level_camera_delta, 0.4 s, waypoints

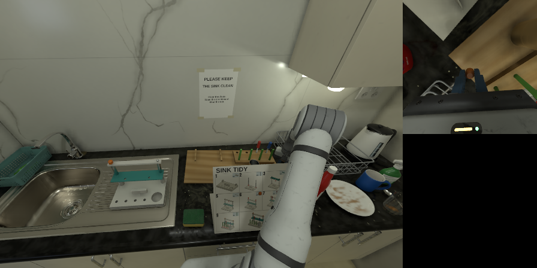R 451 681 581, 0 100 1, -82 0 57, 18. Base. Camera 1634, 0 60 80, 100 0 0

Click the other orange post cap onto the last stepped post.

R453423497500494500482 B500500500
